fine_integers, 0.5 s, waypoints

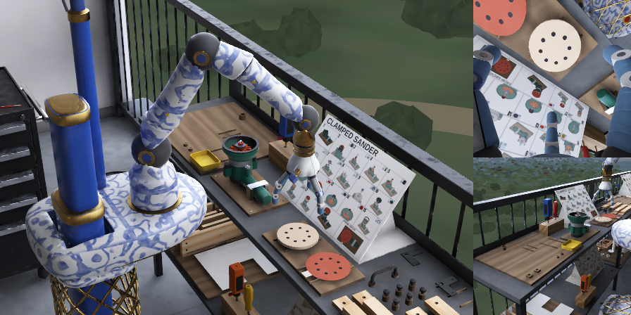R 408 -245 161, 0 -1 -100, -14 99 -1, 137, tips 0 -77 146, 66 38 147, -66 38 146. Base. Camera -596 -1667 1298, 42 76 -50, 87 -49 0
40838,-24545,16112,-2273,31294,-121,13683,0,-7653,14646,6641,3803,14654,-6620,3772,14637,0,0,0

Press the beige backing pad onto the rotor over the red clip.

40291,-24422,9254,7330,30556,-82,13642,0,-7643,14651,6639,3789,14662,-6621,3751,14636,-1,4,1
